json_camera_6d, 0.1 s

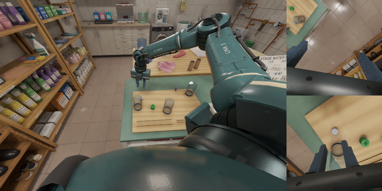R -15 -65 648, 0 69 72, 97 17 -15, 32. L -242 -163 151, 0 70 72, -82 41 -39, 110. Base. Head -34 46. Camera 564, 0 -70 -72
{"right": {"position": [-0.015, -0.065, 0.648], "rotation": [0.227, -0.706, 0.671, 0.974, 0.166, -0.155], "gripper": 0.032}, "left": {"position": [-0.242, -0.163, 0.151], "rotation": [0.567, 0.591, -0.574, -0.824, 0.407, -0.394], "gripper": 0.110}, "base": [0.000, 0.000, 0.000], "head": [-0.601, 0.800]}

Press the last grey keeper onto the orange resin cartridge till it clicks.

{"right": {"position": [-0.015, -0.052, 0.661], "rotation": [0.227, -0.705, 0.671, 0.974, 0.166, -0.155], "gripper": 0.038}, "left": {"position": [-0.242, -0.163, 0.151], "rotation": [0.567, 0.591, -0.574, -0.824, 0.407, -0.394], "gripper": 0.110}, "base": [0.000, 0.000, 0.000], "head": [-0.598, 0.797]}
